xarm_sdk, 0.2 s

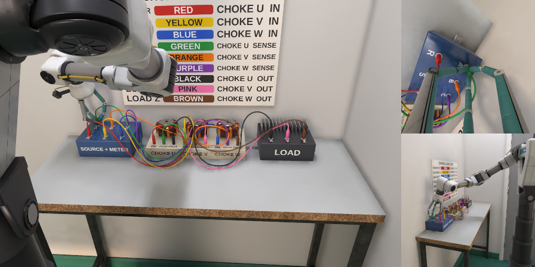R 698 -25 94, 35 -5 -94, 91 -20 35, 5, tips 0 -9 198, 6 6 199, -7 6 199. Base. Camera -383 -293 616, 86 -10 -50, -14 -99 -3
arm.set_servo_cartesian([697.8, -24.6, 94.1, 159.3, -1.1, 78.2])
arm.set_gripper_position(26)
arm.move_thumb(0.0, -9.5, 198.0)
arm.move_index(6.3, 6.0, 199.1)
arm.move_middle(-7.3, 5.6, 199.2)
base.move(0.0, 0.0, 0.0)

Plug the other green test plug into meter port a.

arm.set_servo_cartesian([695.1, -25.9, 79.5, 159.8, -0.9, 78.2])
arm.set_gripper_position(72)
arm.move_thumb(0.0, 5.9, 192.5)
arm.move_index(-14.9, -8.6, 188.6)
arm.move_middle(14.7, -8.7, 188.7)
